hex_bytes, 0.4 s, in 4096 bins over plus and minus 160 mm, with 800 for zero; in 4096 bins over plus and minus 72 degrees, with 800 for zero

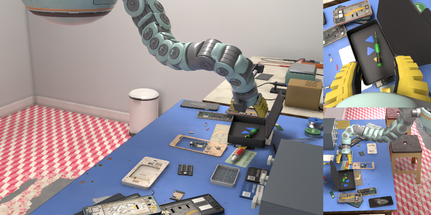R 278 359 1015, 35 76 54, 84 0 -54, 54. Camera 472, 1 33 94, 100 -3 0

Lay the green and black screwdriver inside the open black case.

done
